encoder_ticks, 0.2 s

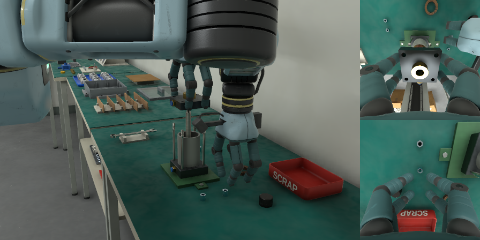R joints 94 41 -109 104 89 -74 -27, 458 -149 46, 0 0 -100, 0 100 0, 22, tips 19 -19 131, 19 19 131, -19 19 131, -19 -19 131. L joints 113 11 -104 95 -68 80 -11, 409 -29 180, -1 0 -100, 0 -100 0, 62, tips 18 39 131, 19 -39 131, -19 -39 131, -19 39 131. Torso joints 657. Base. Camera 120 -714 359, 35 89 -29, 93 -36 -1
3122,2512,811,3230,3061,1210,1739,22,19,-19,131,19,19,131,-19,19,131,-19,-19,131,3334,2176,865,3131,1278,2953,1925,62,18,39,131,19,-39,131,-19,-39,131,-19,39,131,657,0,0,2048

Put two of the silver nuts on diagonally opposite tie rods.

3119,2512,809,3231,3059,1213,1737,22,19,-19,132,19,19,131,-19,19,132,-19,-19,132,3335,2176,866,3131,1278,2954,1925,47,18,21,129,21,-8,124,-17,-10,125,-17,9,124,657,0,0,2048
